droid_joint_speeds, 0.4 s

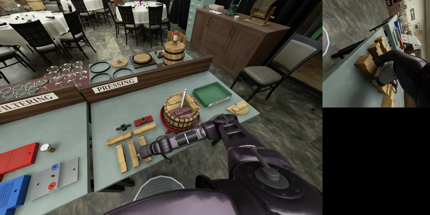R joints 48 37 -104 113 20 -33 -4, 325 20 789, 38 6 -92, -15 99 0, 27, tips 12 19 104, 19 58 105, 5 58 105, -8 35 48, -18 35 43. Torso joints 731. Base. Head -14 52. Camera 123 -21 1446, 60 -15 -78, -25 -97 0

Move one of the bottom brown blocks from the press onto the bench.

[0.02, 0.00, -0.02, 0.00, 0.03, 0.01, -0.01, 0.50, -0.004, -0.055, 0.008, 0.002, 0.039, 0.004, 0.001, 0.039, 0.005, 0.000, -0.002, 0.004, 0.001, -0.003, 0.006, 0.000, 0.000, 0.000, 0.000, 0.00, 0.00]
